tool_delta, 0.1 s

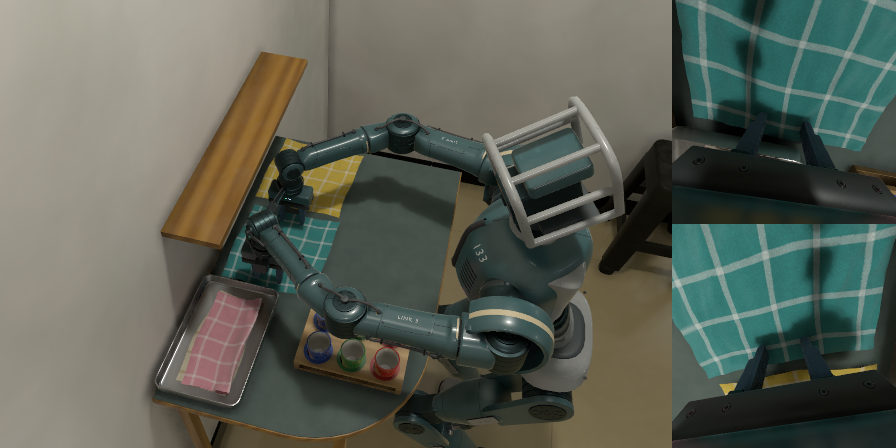R -94 1285 1048, 0 100 0, -97 0 24, 46. L -145 1284 854, 0 100 0, 97 0 -24, 47. Base. Camera 2064, 2 78 62, 100 -2 0

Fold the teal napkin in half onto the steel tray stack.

R500500505500500500500 L500499505500500500500 B500500500
